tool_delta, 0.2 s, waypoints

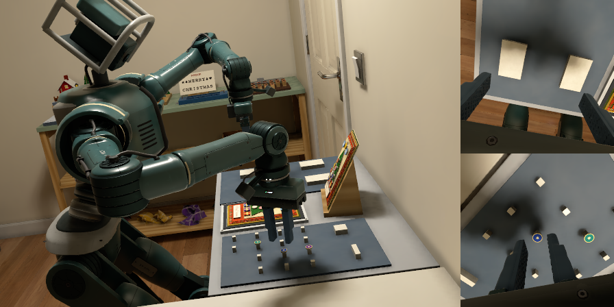R 32 483 938, 0 100 1, -86 -1 50, 26. L -11 413 1408, -1 100 0, 0 0 -100, 110. Base. Camera 535, -4 30 95, 99 15 0

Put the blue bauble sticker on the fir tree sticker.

R500500504 L500500500 B500500500
